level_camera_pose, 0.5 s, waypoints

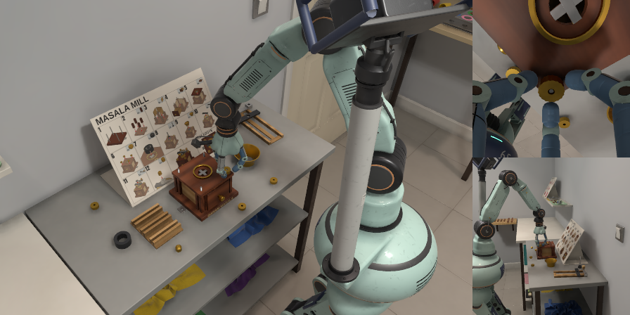R -13 930 940, 0 100 0, 35 -1 94, 31, tips 0 -23 147, 21 12 147, -21 11 146. Base. Camera 1049, 1 68 73, 100 -2 0
R497732485500600500535499594031t500500500i500500500m500500500 B500500500

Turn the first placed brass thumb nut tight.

R497732485500600500428499569032
